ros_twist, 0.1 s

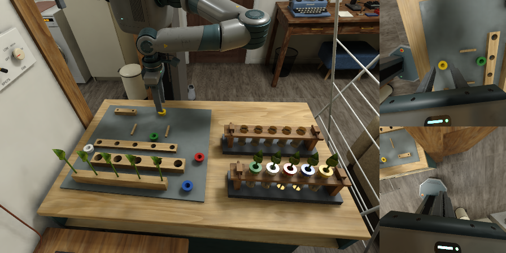R 373 -142 1260, 0 0 -100, 0 -100 0, 2. L 457 326 949, 0 0 -100, 94 35 0, 47. Base. Camera 998 744 1485, -62 -33 -71, -43 90 -5

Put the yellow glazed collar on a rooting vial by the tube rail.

right_twist: {linear: {x: 0.000, y: 0.000, z: 0.000}, angular: {x: 0.00, y: 0.00, z: 0.00}}
right_gripper: {position: 0.006}
left_twist: {linear: {x: 0.000, y: -0.003, z: -0.070}, angular: {x: 0.00, y: 0.00, z: 0.00}}
left_gripper: {position: 0.047}
cmd_vel: {linear: {x: 0.000, y: 0.000}, angular: {z: 0.00}}
